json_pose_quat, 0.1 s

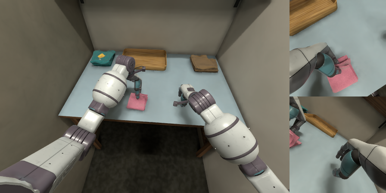R 624 -181 903, 21 0 -98, 98 0 21, 45, tips 21 25 153, 30 91 154, 6 91 155. L 680 91 849, -54 -13 -83, -84 12 52, 0, tips 19 -42 154, 25 -63 155, 7 -62 153. Base. Camera 125 6 1528, 63 5 -78, 8 -100 0
{"right": {"position": [0.624, -0.181, 0.903], "rotation": [0.075, 0.704, 0.702, 0.075], "gripper": 0.045, "thumb": [0.021, 0.025, 0.153], "index": [0.030, 0.091, 0.154], "middle": [0.006, 0.091, 0.155]}, "left": {"position": [0.680, 0.091, 0.849], "rotation": [0.253, 0.650, -0.703, -0.139], "gripper": 0.000, "thumb": [0.019, -0.042, 0.154], "index": [0.025, -0.063, 0.155], "middle": [0.007, -0.062, 0.153]}, "base": [0.000, 0.000, 0.000]}

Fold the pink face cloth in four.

{"right": {"gripper": 0.046, "middle": [0.006, 0.090, 0.155]}, "left": {"position": [0.683, 0.091, 0.846], "thumb": [0.024, -0.071, 0.143], "index": [0.028, -0.045, 0.147], "middle": [0.007, -0.058, 0.151]}}
